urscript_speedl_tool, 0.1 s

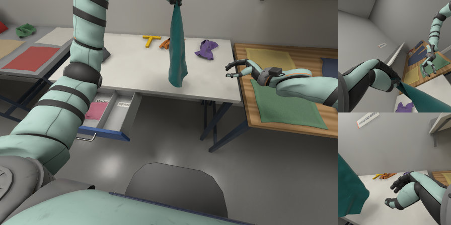R 239 332 387, -86 47 22, 17 -14 98, 25, tips 12 21 104, 18 58 105, 3 58 105. L 19 124 435, 49 87 10, -85 50 -17, 0, tips 12 -39 102, 17 -44 104, 4 -46 104. Base. Head 10 50. Camera 1305, -3 87 50, 100 3 0

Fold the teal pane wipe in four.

speedl(in_tool([0.000, 0.000, 0.000, 0.00, 0.00, 0.00]), a=5) # right
rq_move(175) # right
set_thumb([0.000, 0.000, 0.000]) # right
set_index([0.000, 0.000, 0.000]) # right
set_middle([0.000, 0.000, 0.000]) # right
speedl(in_tool([0.010, -0.012, 0.006, 0.00, 0.31, 0.55]), a=5) # left
rq_move(255) # left
set_thumb([0.000, 0.000, 0.000]) # left
set_index([0.000, 0.000, 0.000]) # left
set_middle([0.000, 0.000, 0.000]) # left
set_base([0.000, 0.000, 0.00])
set_head([0.00, 0.00])
